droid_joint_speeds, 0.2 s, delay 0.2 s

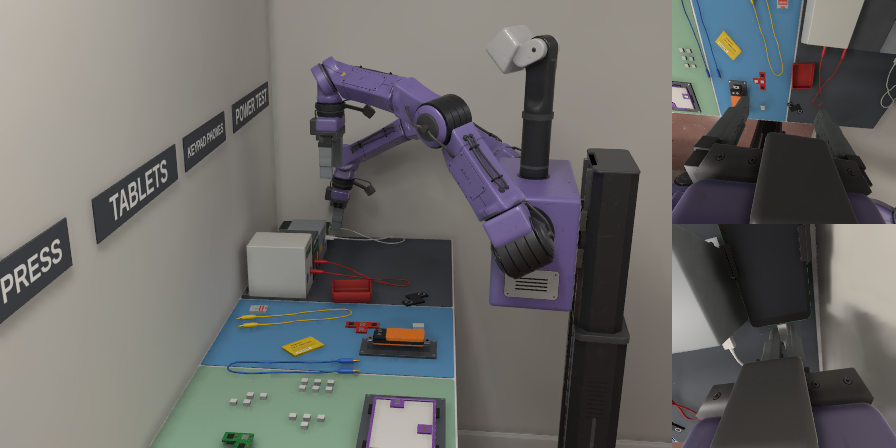R joints 125 34 2 62 -3 -61 -7, 602 -500 56, 15 2 -99, 8 -100 0, 11. L joints 148 -13 35 53 30 -116 74, 504 -27 362, 0 0 -100, 0 -100 0, 94. Torso joints 657. Base. Camera 104 1688 814, 21 -92 -32, -98 -22 -2

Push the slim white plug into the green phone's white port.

[0.13, 0.02, -0.07, 0.19, -0.06, 0.10, -0.01, 1.00, -0.01, 0.01, -0.01, 0.00, 0.00, 0.00, -0.01, 0.00, 0.000, -0.001, 0.000, 0.00]
